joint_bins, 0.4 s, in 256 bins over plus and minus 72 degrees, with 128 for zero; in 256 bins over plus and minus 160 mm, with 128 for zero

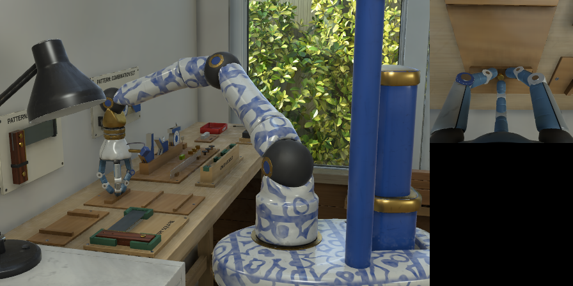R joints 70 53 51 77 -42 69 -56, 478 -363 31, 0 0 -100, 76 65 0, 19, tips 0 -17 147, 15 9 147, -15 9 146. Torso joints 480. Camera 288 1260 533, -5 -97 -22, -100 6 -1

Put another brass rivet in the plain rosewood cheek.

128 128 128 128 128 128 128 0 128 133 128 125 126 128 131 126 128 128
